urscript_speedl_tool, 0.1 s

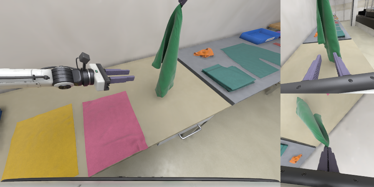R 153 63 486, -15 75 64, -76 -50 41, 1. L -54 325 388, 81 35 47, 51 0 -86, 42. Base. Head 0 50. Camera 1367, 0 77 64, 100 0 0

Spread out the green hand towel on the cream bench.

speedl(in_tool([0.000, 0.006, -0.013, 0.03, 0.03, -0.47]), a=5) # right
rq_move(255) # right
speedl(in_tool([0.004, -0.033, 0.020, -0.12, 0.10, 0.09]), a=5) # left
rq_move(171) # left
set_base([0.000, 0.000, 0.00])
set_head([0.00, 0.00])
